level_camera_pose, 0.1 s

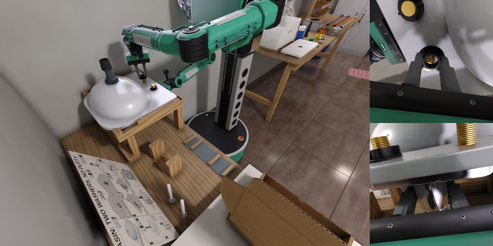R -234 576 841, -70 -12 -70, -71 1 70, 44. L -256 464 857, 0 100 0, -97 0 -25, 26. Base. Camera 751, -3 70 71, 100 5 0
R442644460430488430429501570044 L436616464500600500403500475026 B500500500

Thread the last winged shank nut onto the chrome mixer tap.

R441643460430487430430501571025 L436617467500600500403500475021
